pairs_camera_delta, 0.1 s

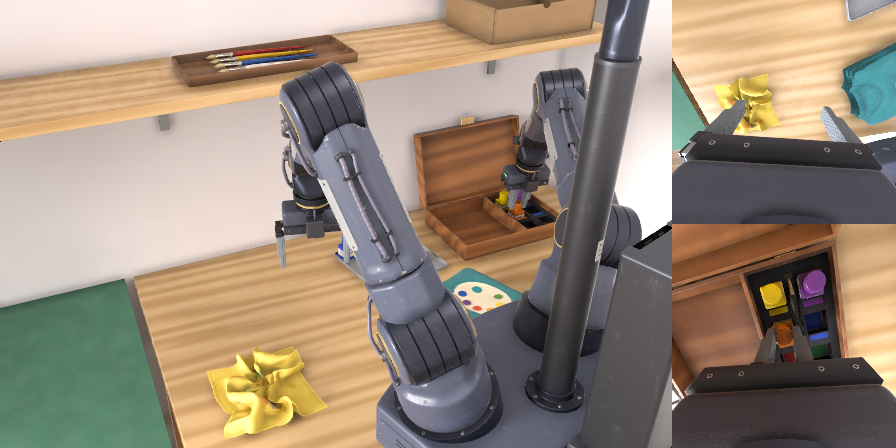R 478 -55 1826, -3 71 70, 97 -14 19, 23. L -40 64 1317, 1 82 58, 99 -8 9, 110. Base. Camera 962, -2 -86 -51

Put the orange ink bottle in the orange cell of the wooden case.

R: position x=+0 y=+0 z=+0 grip=+13 | L: position x=+0 y=+0 z=+0 | base forward=+0 left=+0 turn_left=+0.0
